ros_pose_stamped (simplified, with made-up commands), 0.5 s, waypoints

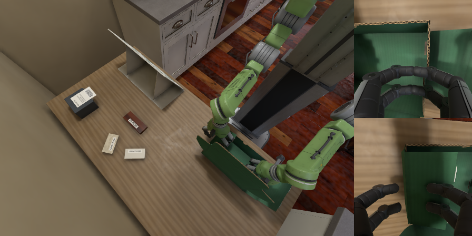R 460 -121 887, 0 20 -98, 1 98 20, 44, tips 19 -30 132, 18 30 130, -18 30 130, -18 -28 131. L 466 94 864, 1 -19 -98, 4 98 -19, 0, tips 18 5 129, 18 -4 129, -18 -6 130, -18 4 129. Base. Camera 767 -116 1625, -31 -27 -91, -69 73 2
right_pose: {position: {x: 0.4601, y: -0.1213, z: 0.8872}, orientation: {x: 0.007, y: 0.995, z: 0.102, w: 0.001}}
right_gripper: {position: 0.0437}
right_thumb: {thumb_x: 0.0186, thumb_y: -0.0299, thumb_z: 0.1321}
right_index: {index_x: 0.0184, index_y: 0.0298, index_z: 0.1303}
right_middle: {middle_x: -0.0184, middle_y: 0.0299, middle_z: 0.1303}
right_ring: {ring_x: -0.0184, ring_y: -0.0284, ring_z: 0.1306}
left_pose: {position: {x: 0.4659, y: 0.0939, z: 0.8635}, orientation: {x: 0.022, y: 0.995, z: -0.093, w: 0.006}}
left_gripper: {position: 0.0000}
left_thumb: {thumb_x: 0.0181, thumb_y: 0.0053, thumb_z: 0.1287}
left_index: {index_x: 0.0184, index_y: -0.0043, index_z: 0.1289}
left_middle: {middle_x: -0.0184, middle_y: -0.0057, middle_z: 0.1298}
left_ring: {ring_x: -0.0184, ring_y: 0.0041, ring_z: 0.1294}
base: {forward: 0.0000, left: 0.0000, turn_left: 0.000}

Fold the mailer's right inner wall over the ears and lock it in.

right_pose: {position: {x: 0.4603, y: -0.1094, z: 0.8549}, orientation: {x: 0.007, y: 0.997, z: 0.079, w: 0.001}}
right_gripper: {position: 0.0527}
right_thumb: {thumb_x: 0.0186, thumb_y: -0.0307, thumb_z: 0.1301}
right_index: {index_x: 0.0184, index_y: 0.0377, index_z: 0.1312}
right_middle: {middle_x: -0.0184, middle_y: 0.0364, middle_z: 0.1302}
right_ring: {ring_x: -0.0184, ring_y: -0.0308, ring_z: 0.1305}
left_pose: {position: {x: 0.4654, y: 0.0937, z: 0.8571}, orientation: {x: 0.022, y: 0.995, z: -0.098, w: 0.001}}
left_thumb: {thumb_x: 0.0182, thumb_y: -0.0103, thumb_z: 0.1173}
left_index: {index_x: 0.0184, index_y: 0.0197, index_z: 0.1101}
left_middle: {middle_x: -0.0184, middle_y: 0.0213, middle_z: 0.1087}
left_ring: {ring_x: -0.0184, ring_y: -0.0217, ring_z: 0.1085}
